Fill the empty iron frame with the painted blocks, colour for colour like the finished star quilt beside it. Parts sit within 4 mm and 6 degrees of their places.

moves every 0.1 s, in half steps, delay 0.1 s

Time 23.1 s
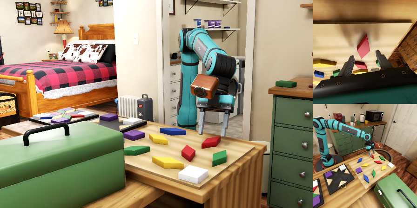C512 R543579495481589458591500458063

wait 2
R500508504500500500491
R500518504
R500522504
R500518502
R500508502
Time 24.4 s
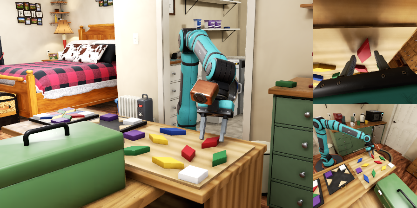C512 R543584495481589458591500458039

R500496502500500500461
hold
R500494504
R500484504
R498468506
R484454514500506500500
R466446526500514500500
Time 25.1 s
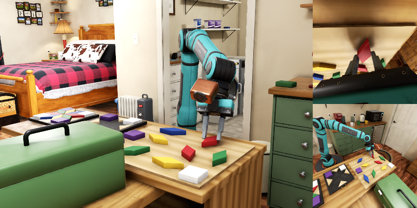C512 R543581495481589458591500458037

R436452548500524500500
R412462565500532502500
R396476579500536502500
R389480583500538502500
R389486585500538502500
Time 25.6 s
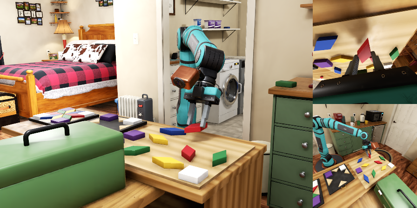C512 R527573507473589462581500441037

R387490585500540502500
R389492585500540502500
R389494585500538500500
R389496585502538500500
R387498585502538502500
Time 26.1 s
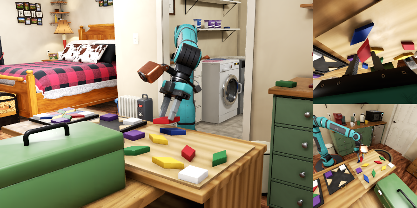C512 R503572524463589471561499420037

R387502585502538502500
R389504585500538502500
R389506585500538502500
R391510585500538502500
R400512577502536502500
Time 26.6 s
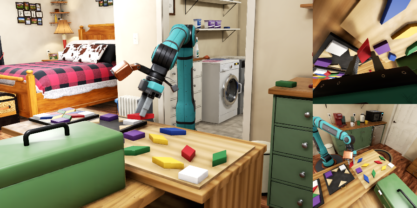C512 R479573542457589483536499407037

R414518569502532500500
R436522552502524500500
R456522536500518502500
R476516520500510502500
hold
